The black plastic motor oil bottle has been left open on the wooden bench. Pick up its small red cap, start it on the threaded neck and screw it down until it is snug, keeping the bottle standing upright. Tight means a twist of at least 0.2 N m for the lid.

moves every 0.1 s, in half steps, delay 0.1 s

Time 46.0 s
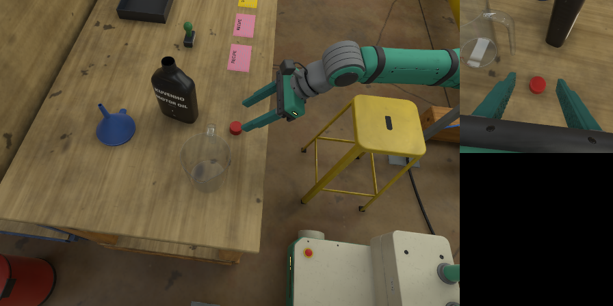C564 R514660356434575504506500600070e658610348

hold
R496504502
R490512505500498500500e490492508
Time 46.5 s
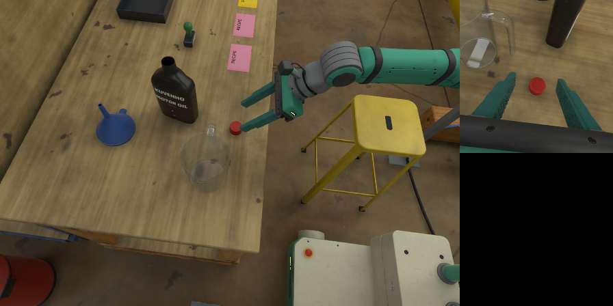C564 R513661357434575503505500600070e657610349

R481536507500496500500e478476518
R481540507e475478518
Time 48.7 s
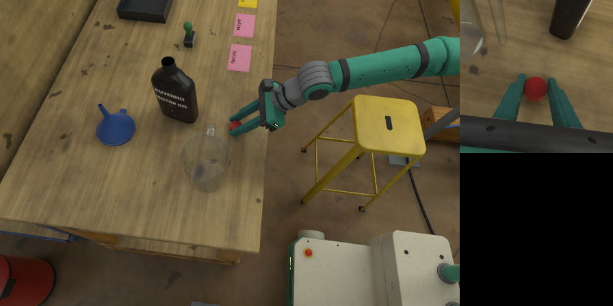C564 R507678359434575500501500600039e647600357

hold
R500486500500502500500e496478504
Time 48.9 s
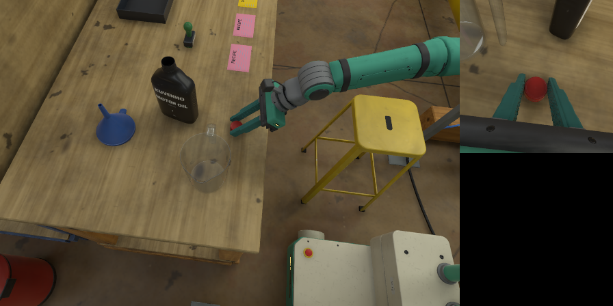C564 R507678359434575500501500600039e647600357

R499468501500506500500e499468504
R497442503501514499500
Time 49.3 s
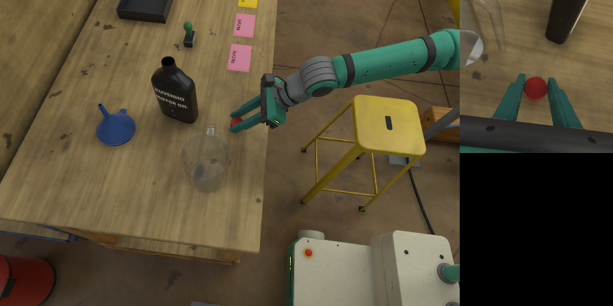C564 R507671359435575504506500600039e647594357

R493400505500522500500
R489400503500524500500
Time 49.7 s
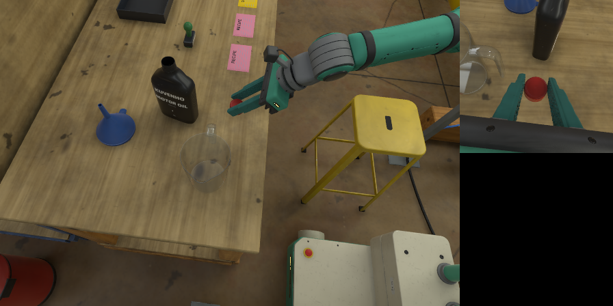C564 R506649360436576516524500597039e647584358

R475404504501524501500
R463408505501522501500
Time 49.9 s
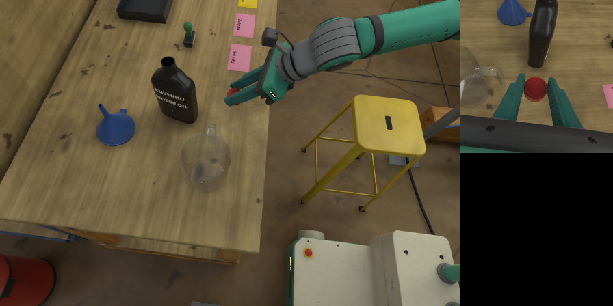C564 R503638360438576521533500594039e643578359

R452414505500522500500
R439430507500524500500
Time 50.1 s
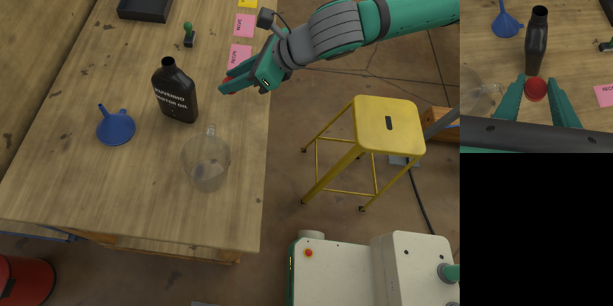C564 R500628361440575527541500591039e637571360

R428448508500522500500
R427476509500520500500
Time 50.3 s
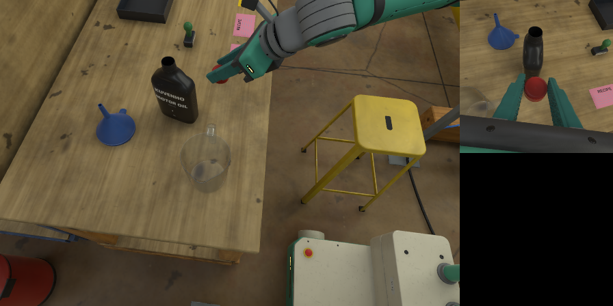C564 R493620361443576532549501587039e628565362

R434498510503518500500
R451510510503512500500
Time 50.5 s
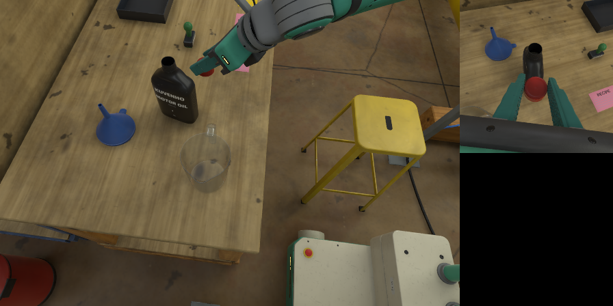C564 R485617362446576536556501583039e617562364

R468510509501508501500
R485508505
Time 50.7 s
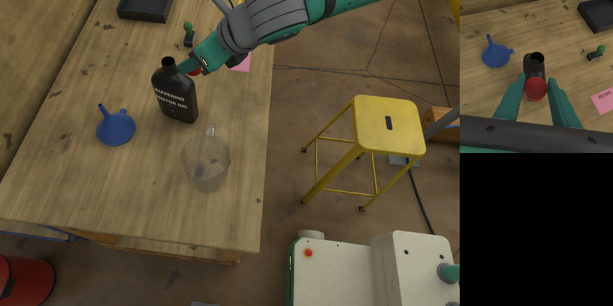C564 R479618363448576539560500580039e608561365

R493504502500502500500
hold
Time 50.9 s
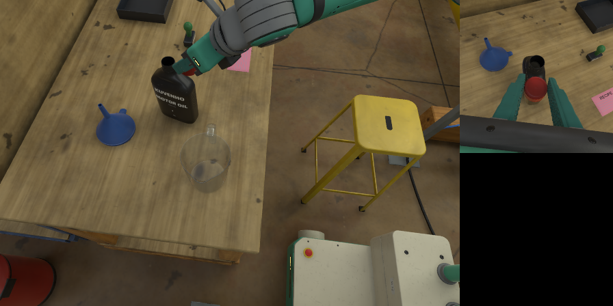C564 R477619364448575541562500579039e606562365

R499500499
hold
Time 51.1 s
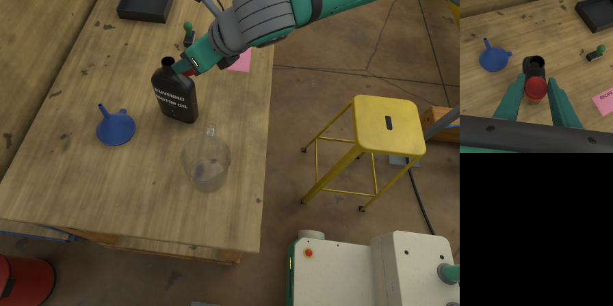C564 R477619365449576541562500578039e605562365

hold
R490498508e496494499
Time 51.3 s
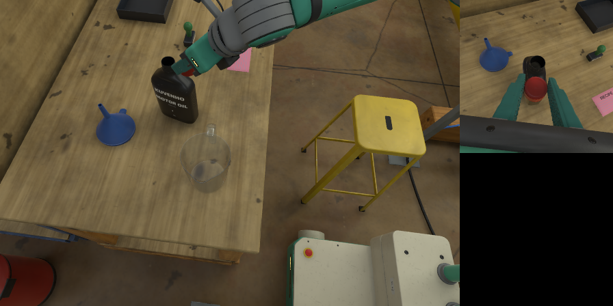C564 R477619364449576541562500579039e605562365

R481498515
R470500524500496500500
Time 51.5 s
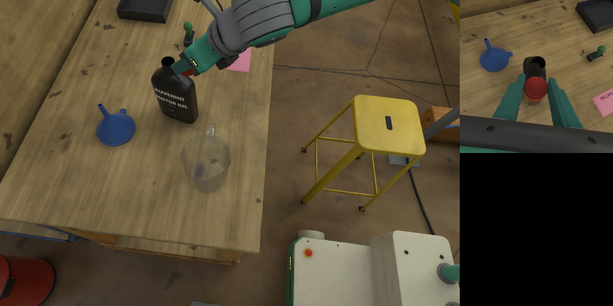C564 R476619365448575541562500579039e605562365

R462502530501492501500
R459506530501490501500
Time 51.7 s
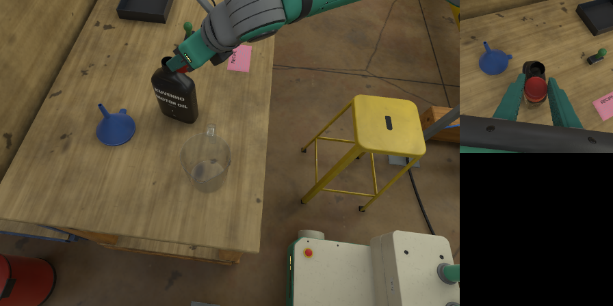C564 R472619367448576540561500579039e603562365

R462508527500488500500
R471510520499484501500
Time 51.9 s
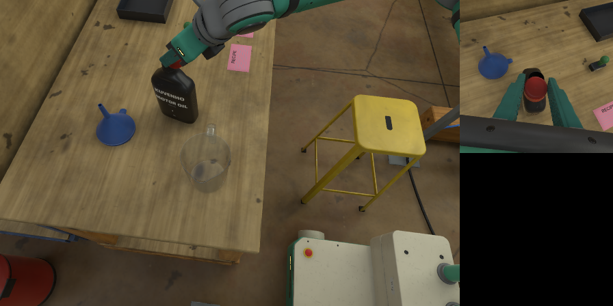C564 R468619371447576538558500581039e600564366

R481510509500482503500
R490508505501480501500
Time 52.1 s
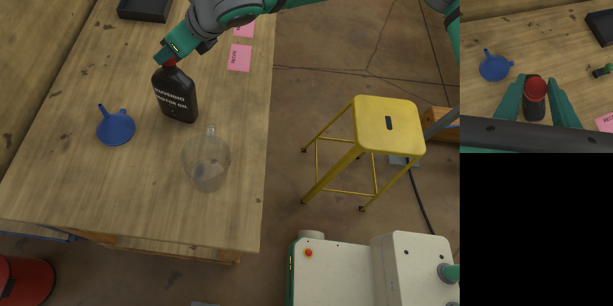C564 R464621373445576534553500585039e599566366

R494508500500478500500
R499508501500478500500
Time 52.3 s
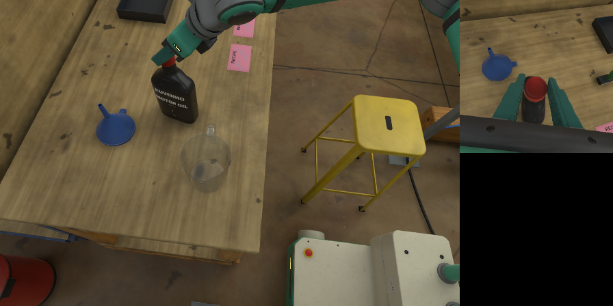C564 R463622373442575530546500589039e600568366

R499506499500476500500e518510500
R500504497499476501500
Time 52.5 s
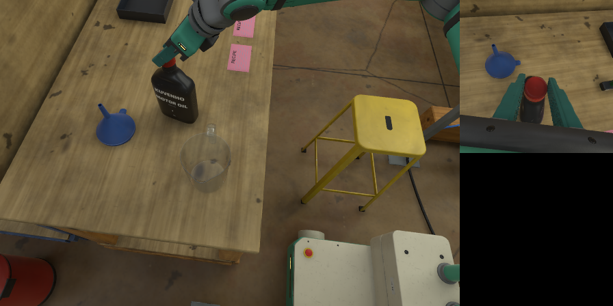C564 R463623374440575525538500592039e602570367

R500504497499478501500
R499506499500480500500
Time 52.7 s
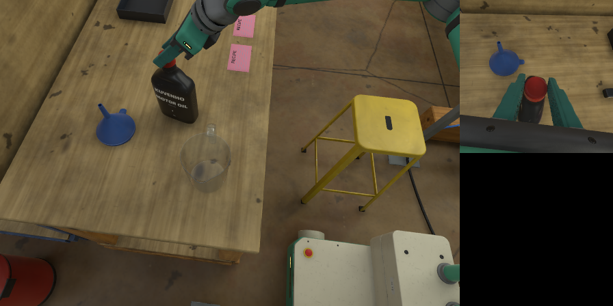C564 R463623373437575520530500596039e604571367

R498506496500482500500
R500506497500486500500
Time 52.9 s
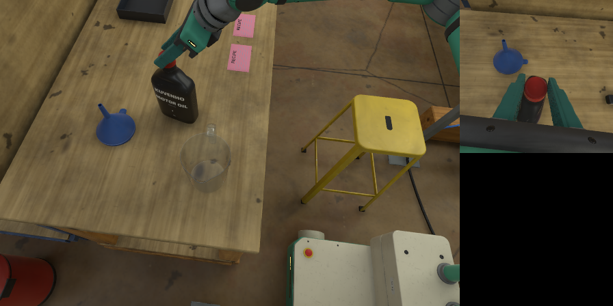C564 R463624373436575515522500598039e605573367

R500506497500490500500
hold
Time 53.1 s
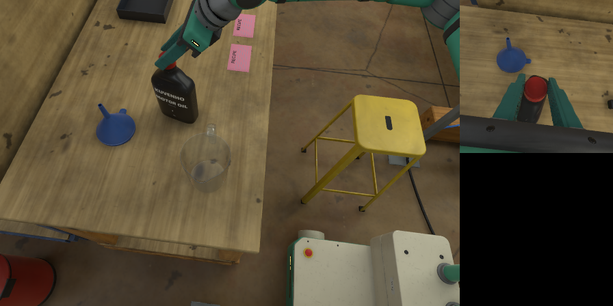C564 R463624373435575511516500599039e606575367

R500502500
hold
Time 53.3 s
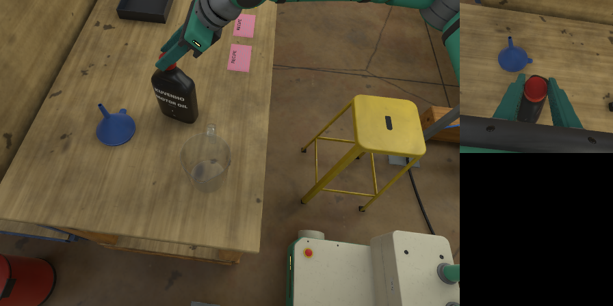C564 R463625373435575510514500599039e606576367

hold
R500506500
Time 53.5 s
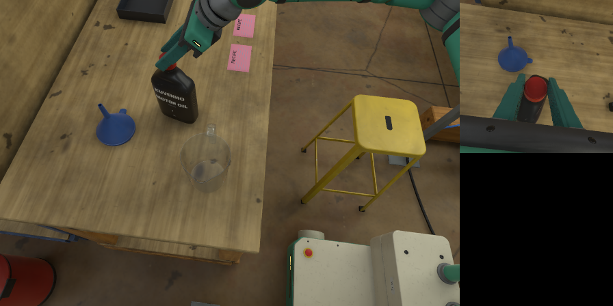C564 R463625373435575509514500599039e606576367

R500514500
R499516501499510499500e494492500
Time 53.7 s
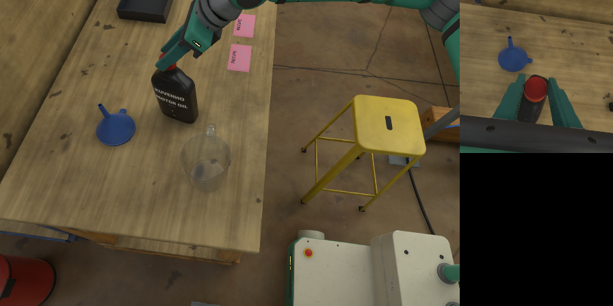C564 R463626373435575510514500599039e606576367

R500514503500522497500
R500514503500536497500
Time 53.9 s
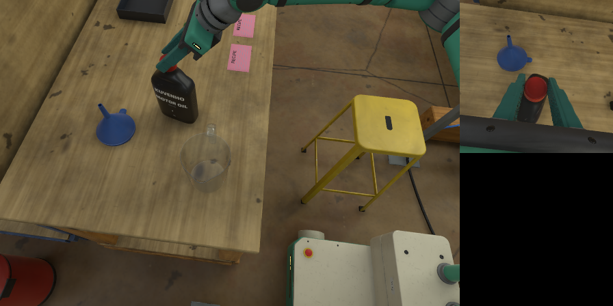C564 R463627373435575511517500598039e606576367

R500514506500550497500
R500514506500556497500
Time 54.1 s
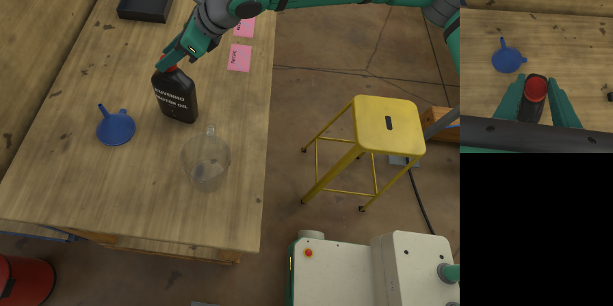C564 R463627374437575519530500595039e604573367

R503514506499556499500
R503514506497556497500
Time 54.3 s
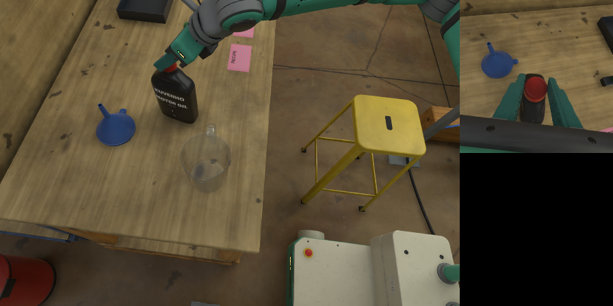C564 R463627374442575532549500587039e599570367

R503514506497558497500
R504514504500558497500
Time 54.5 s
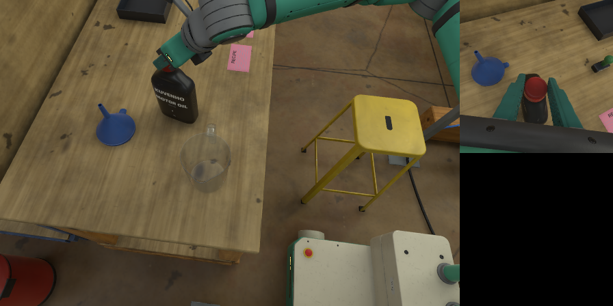C564 R463627375450575543566501575039e593569366

R504514504499558499500e413488483
R503514503499558499500
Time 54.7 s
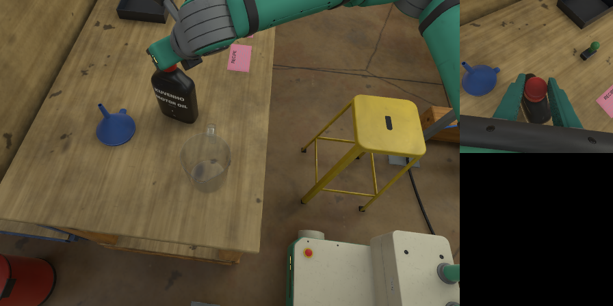C564 R464627375461575553581500559039e584567365

R506514503499558499500
R507514504499558499500
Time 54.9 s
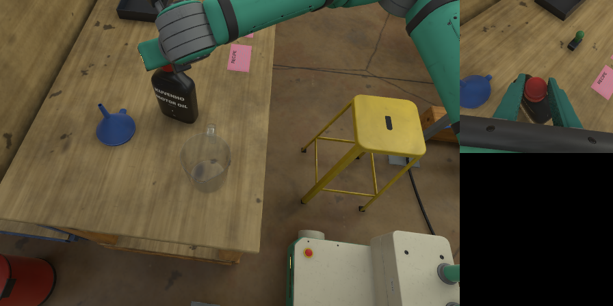C564 R465627376473575560592501540039e575565363

R506514503499558499500
R506514500499556499500
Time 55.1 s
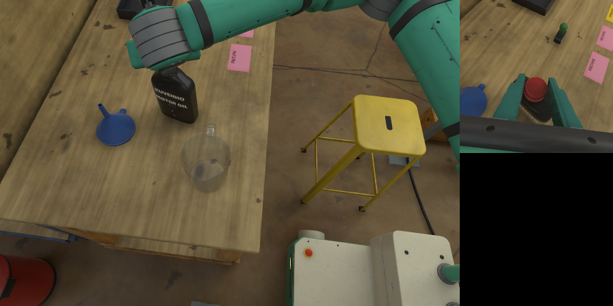C564 R465627376487576564598501519039e566566360

R506514500499552499500e429496468
R506508500499540499500e447474469
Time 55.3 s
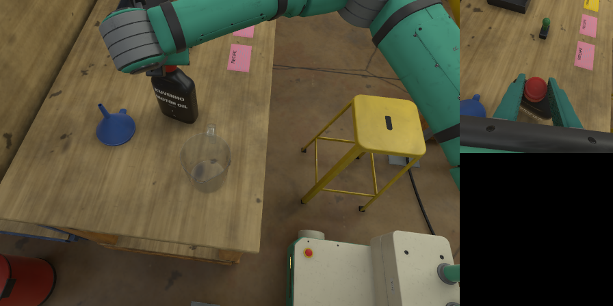C564 R466627376501575566600500498039e557567357

R503504500500528500518e466470475
R503502500500514500500e482482487
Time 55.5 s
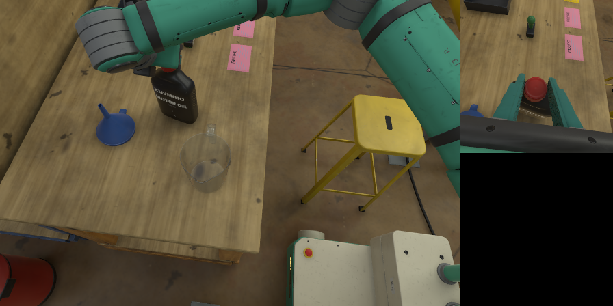C564 R466627376512575565598500482039e551564354

R501500501
hold
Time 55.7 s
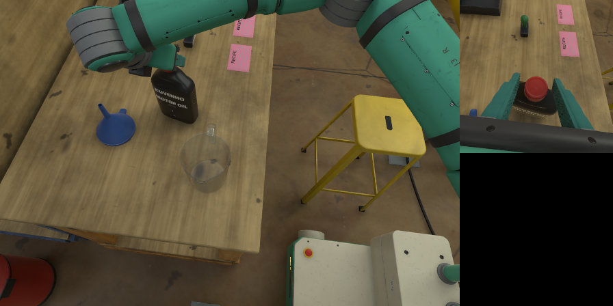C564 R467627376516575564597500476057e549562352

hold
R499498499500488500500
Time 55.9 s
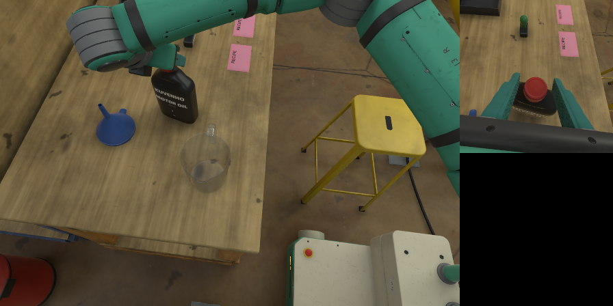C564 R467627376516575564597500476057e549562352

R497496500500472500500
R493498502500452500500
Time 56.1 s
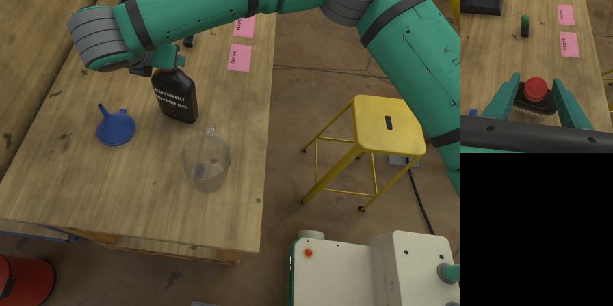C564 R467627376513575564598500480057e550561352

R492500500500434500500e588482534
R493498499500424500500e608482536
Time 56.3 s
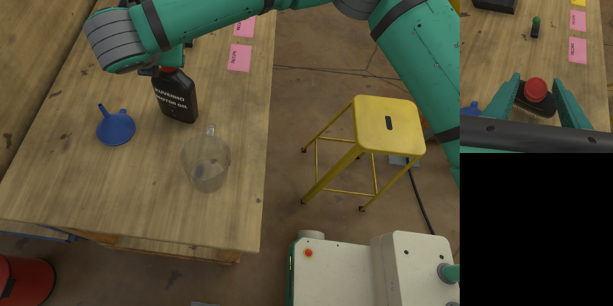C564 R466627376502575566600500497057e557560355

R491498498499420501500e616494535
R490500496497420500500e618506531
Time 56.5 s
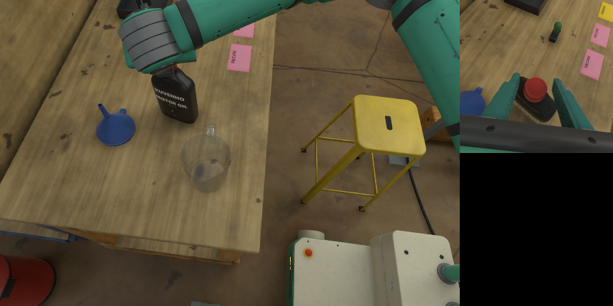C564 R465627376484575564597499525057e568558359

R493500493499422501500e615514525
R493500493499422501500
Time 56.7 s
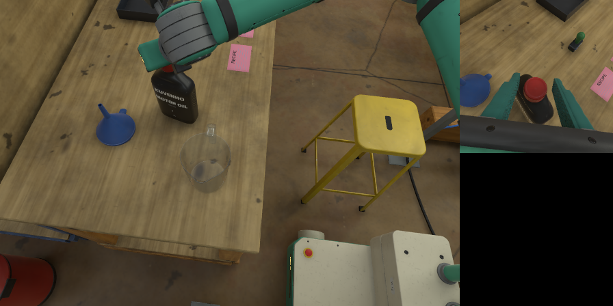C564 R464627376466576556585499553057e580558362

R495498493499422501500
R495498493499426501500
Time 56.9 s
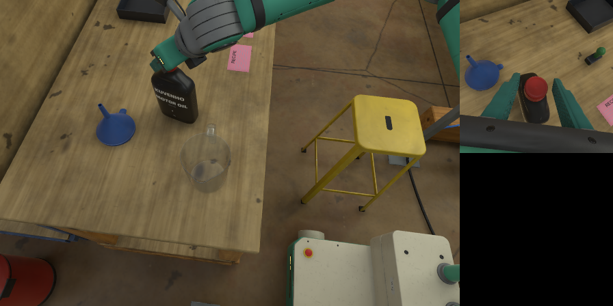C564 R463627375451576543566499575057e592560364

R497500494499434501500e554508503
R498498493499450501500e534506501
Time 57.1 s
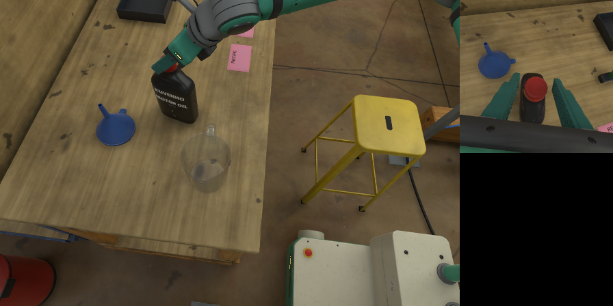C564 R463627374441576528542499591057e601563365

R499496499499466501500e519518503
R499498501499480501500e510518504
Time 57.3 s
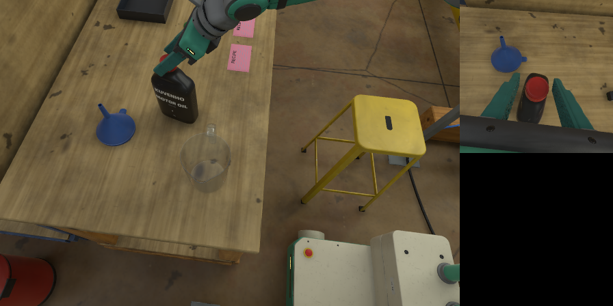C564 R463627373436576516523499597057e604563365

hold
hold
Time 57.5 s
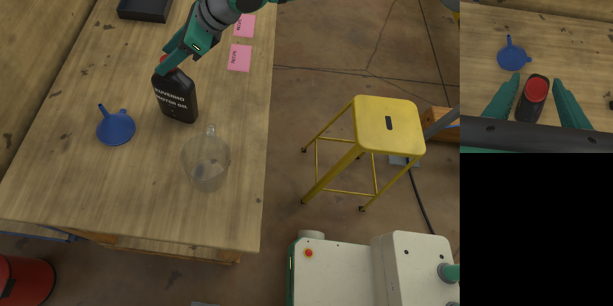C564 R463627373435575510515500599057e605565366

R500500500500500500472
hold
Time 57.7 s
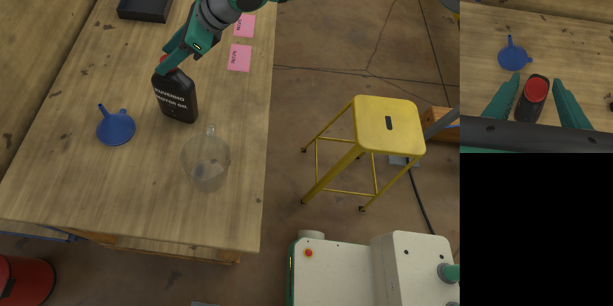C564 R462627373435575509514500599057e606565366

hold
R499500499
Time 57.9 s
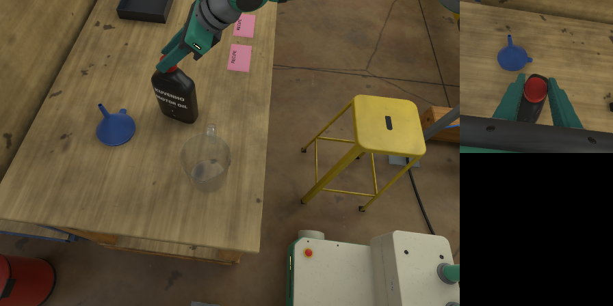C564 R463627373435575510514500599039e606565366

hold
R500506500499508499500
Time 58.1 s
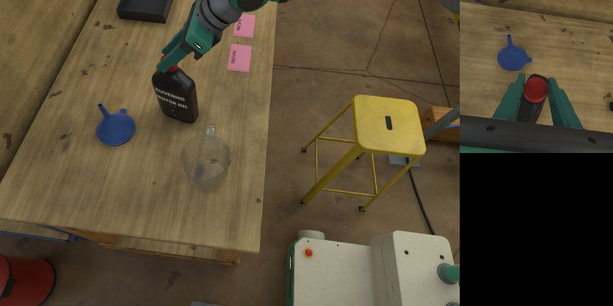C564 R463627373435575509514500599039e606565366

R500512503500518497500
R500516503500532497500
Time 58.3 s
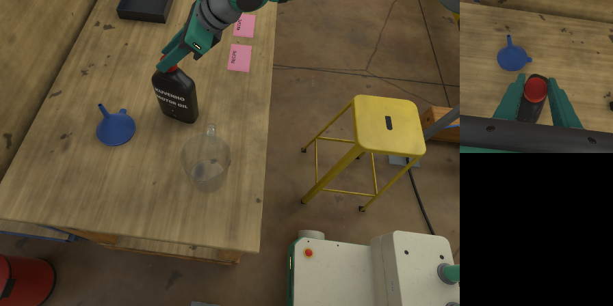C564 R463627373435575511517500599039e605565366

R502516504499546499500
R503516506500554497500
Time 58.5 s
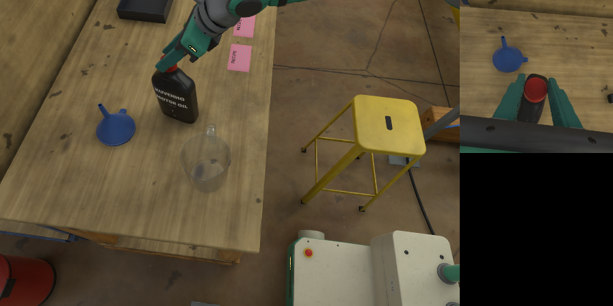C564 R463627374437575518528500596039e604562365

R503516506499558499500
R503516506499558499500e432484492
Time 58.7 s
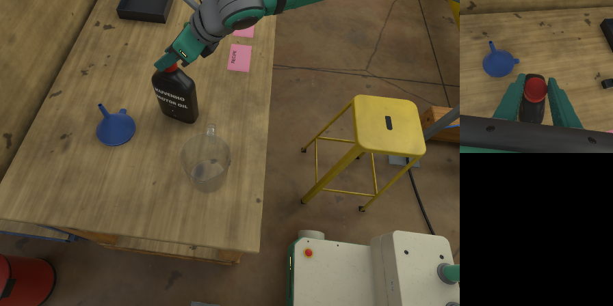C564 R463627374442575530546500589039e599559364

R504516504497556497500e424484488
R504516504499556499500
